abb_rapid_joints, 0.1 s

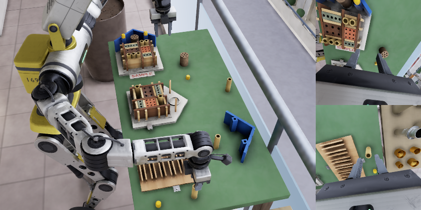R joints 97 48 -101 64 -83 87 -1, 544 -374 109, 0 0 -100, 29 -96 0, 37. L joints 130 73 -121 113 -77 92 -37, 376 344 172, 1 0 -100, 96 28 0, 49. Torso joints 390. Base. Camera 487 -951 1112, -7 67 -74, 100 9 -2
T_ROB_R: MoveAbsJ [97.4,48.4,-100.8,64.4,-83.2,87.2,-1.2], vmax, fine, tool0;
T_ROB_R: g_MoveTo 37.0;
T_ROB_L: MoveAbsJ [130.3,73.3,-121.3,113.3,-77.1,92.5,-36.6], vmax, fine, tool0;
T_ROB_L: g_MoveTo 49.1;
Set_torso [390.4];
Set_base [0.0,0.0,0.0];

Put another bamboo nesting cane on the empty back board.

T_ROB_R: MoveAbsJ [96.8,48.4,-100.8,64.4,-83.4,86.6,-1.2], vmax, fine, tool0;
T_ROB_L: MoveAbsJ [130.3,73.1,-121.3,113.2,-77.2,92.5,-36.5], vmax, fine, tool0;
